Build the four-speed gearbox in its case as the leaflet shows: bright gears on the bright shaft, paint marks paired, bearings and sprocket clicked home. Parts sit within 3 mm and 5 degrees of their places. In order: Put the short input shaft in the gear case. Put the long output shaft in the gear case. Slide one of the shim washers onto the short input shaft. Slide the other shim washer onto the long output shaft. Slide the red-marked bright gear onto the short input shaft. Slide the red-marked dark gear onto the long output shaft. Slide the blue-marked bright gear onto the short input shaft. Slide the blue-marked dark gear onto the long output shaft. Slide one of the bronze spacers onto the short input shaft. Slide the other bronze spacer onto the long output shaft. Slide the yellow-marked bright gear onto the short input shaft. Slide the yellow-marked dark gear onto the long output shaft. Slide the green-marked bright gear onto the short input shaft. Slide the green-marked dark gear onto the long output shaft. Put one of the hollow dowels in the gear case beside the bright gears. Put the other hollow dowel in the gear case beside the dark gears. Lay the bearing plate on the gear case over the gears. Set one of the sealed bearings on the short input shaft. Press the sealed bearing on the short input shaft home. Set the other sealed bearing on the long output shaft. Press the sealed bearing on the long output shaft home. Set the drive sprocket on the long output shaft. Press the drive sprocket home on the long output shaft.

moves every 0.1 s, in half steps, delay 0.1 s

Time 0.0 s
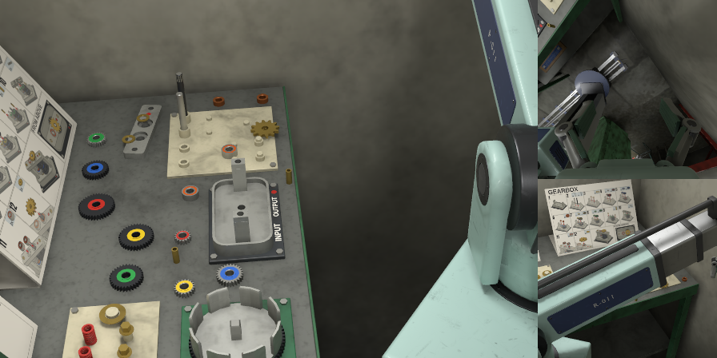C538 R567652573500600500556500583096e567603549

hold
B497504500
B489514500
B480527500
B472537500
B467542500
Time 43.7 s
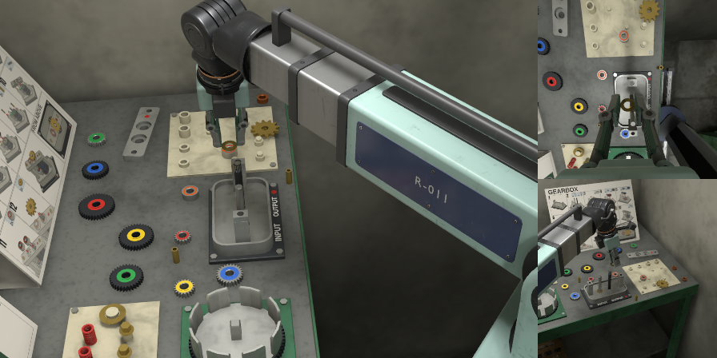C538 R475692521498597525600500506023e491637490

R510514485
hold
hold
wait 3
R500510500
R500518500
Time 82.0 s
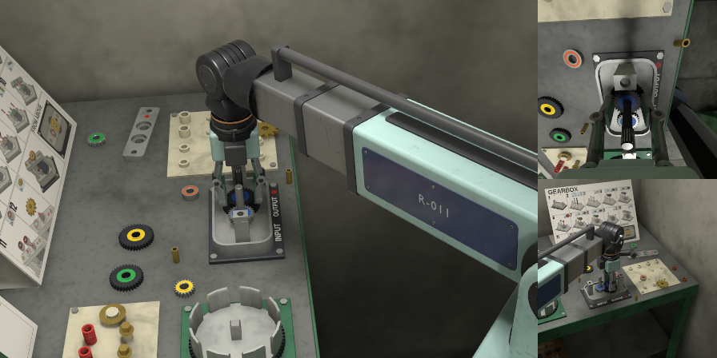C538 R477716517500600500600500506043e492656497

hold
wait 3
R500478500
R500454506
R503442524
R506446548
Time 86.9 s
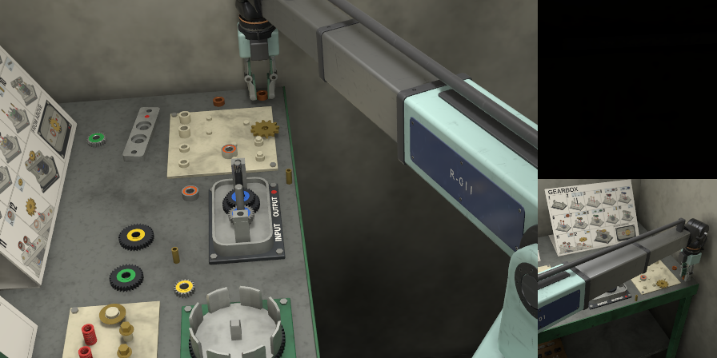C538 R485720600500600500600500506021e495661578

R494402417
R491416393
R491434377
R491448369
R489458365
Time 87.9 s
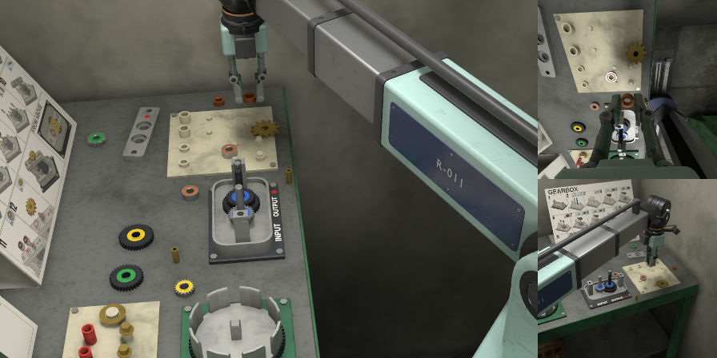C538 R481694554500600500600500505021e494638532

R489494359
R489500359
R489506359
R489512365
R492522386
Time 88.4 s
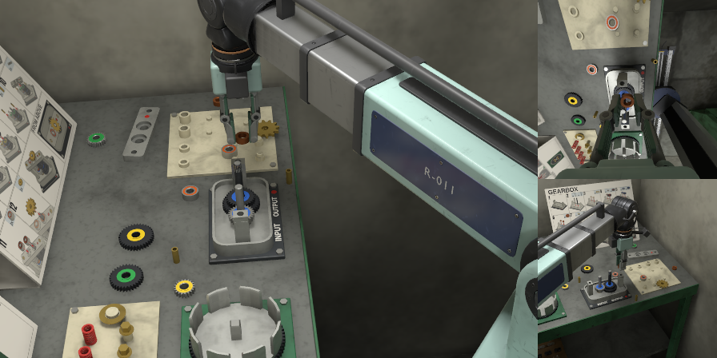C538 R479693524500600500600500506021e493637504

R495530415
R497526452
hold
hold
hold
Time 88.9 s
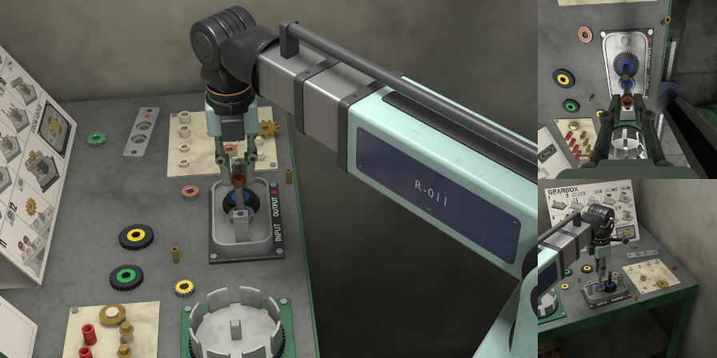C538 R478697507500600500600500505021e494641488

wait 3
R500510500
R497520500
R497530500
R499538501
R500552500
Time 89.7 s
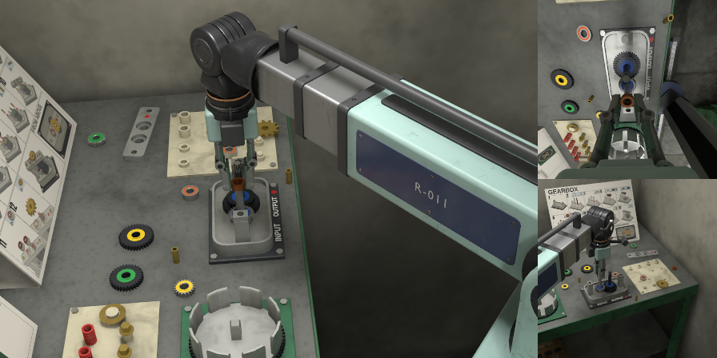C538 R477700507500600500600500506021e494643488

R500564500
R500560500
R500544500
R501524499
hold
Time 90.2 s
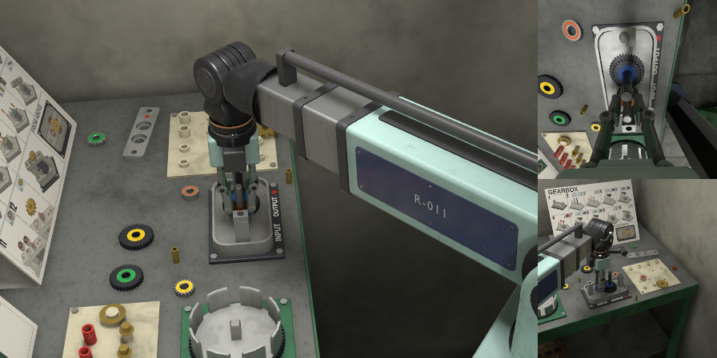C538 R477712507500600500600500506021e493652488

R500504500
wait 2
R500502500500500500510
R500502500500500500508
hold
R500502500
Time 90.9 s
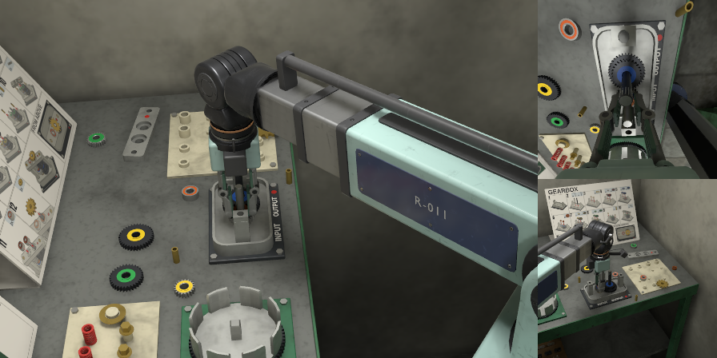C538 R477713507500600500600500506027e494653488

hold
hold
R500470500
R500440500
R499416504
R498412514500500500505
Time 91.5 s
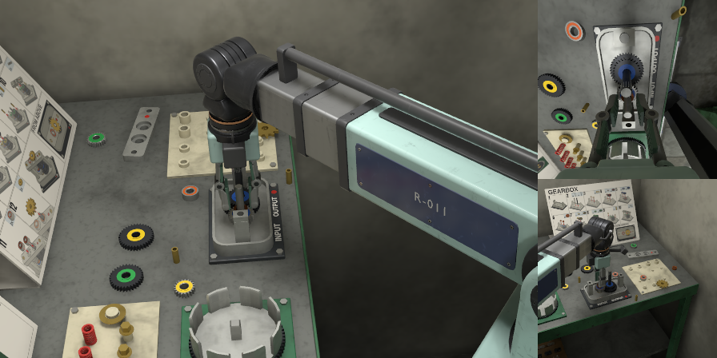C538 R477707507500600500600500506029e494650488

R494428546
R488448580
R484470611
R482484631
R480492640
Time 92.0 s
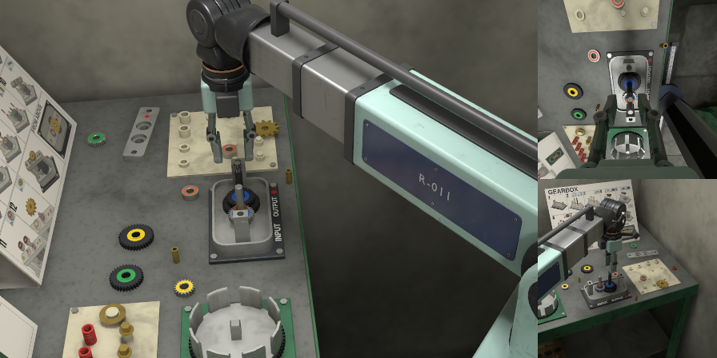C538 R475695521500600500600500506034e491639499

R480498643
R480504643
R480510643
R480514643
R480518643
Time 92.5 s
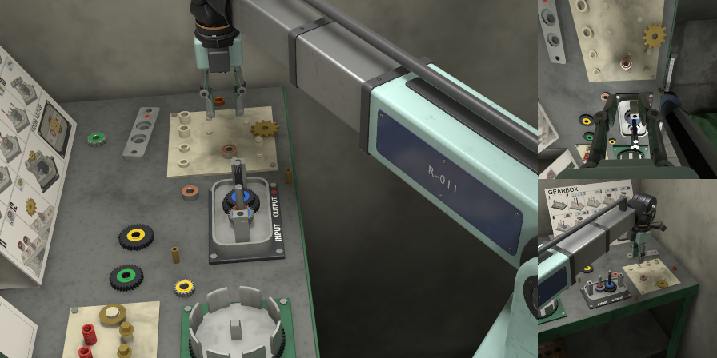C538 R471695551500600499600500505034e485638527

R480524640
R481530639
R481538636
R481548633
R482564623
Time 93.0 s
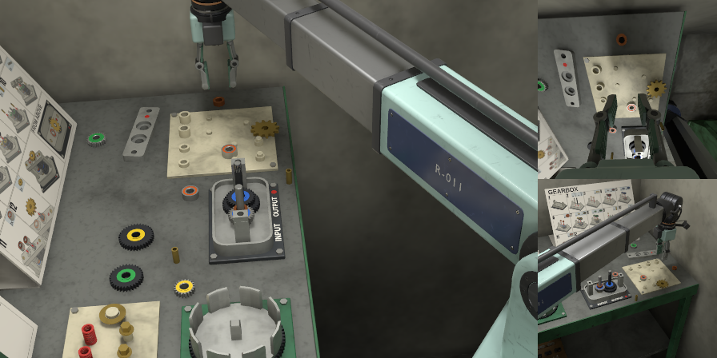C538 R467700578500600499600500505034e480643557

R484578611
R489586581
R493582553
R496556526
hold
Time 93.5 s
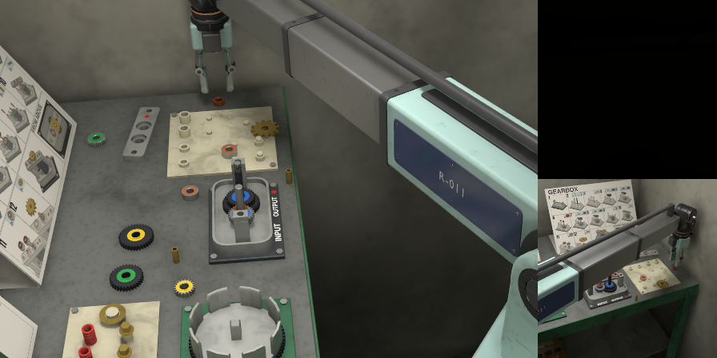C538 R464717600500600500600500506034e476657577

R500508503
hold
hold
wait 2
R500518500
R500534500
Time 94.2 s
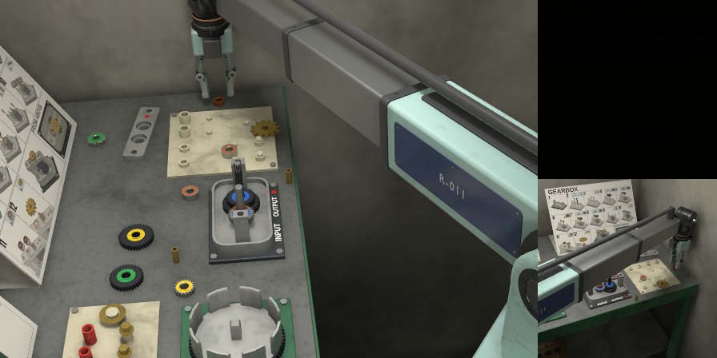C538 R464719600500600500600500506034e476660578

R500534500
hold
hold
hold
R500500500500500500466
hold
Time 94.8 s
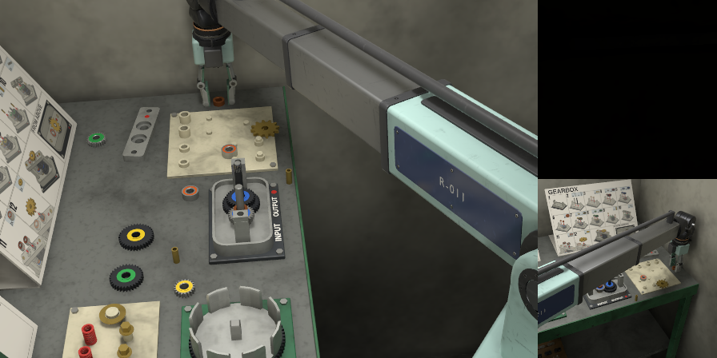C538 R464724600500600500600500506034e476664578

hold
hold
hold
hold
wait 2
R500474497
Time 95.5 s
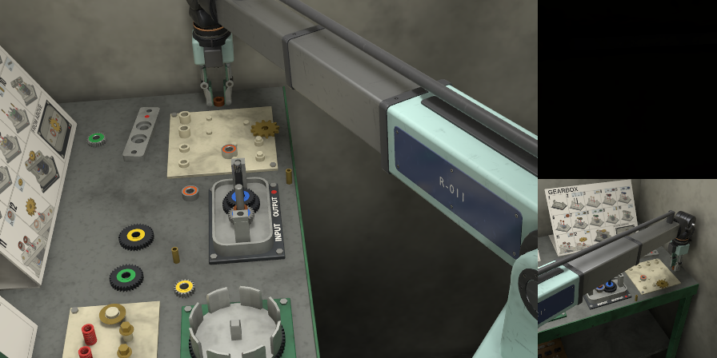C538 R464724600500600500600500506021e476664578

R500446494
R502412480
R506398463
R510396437
R513406416
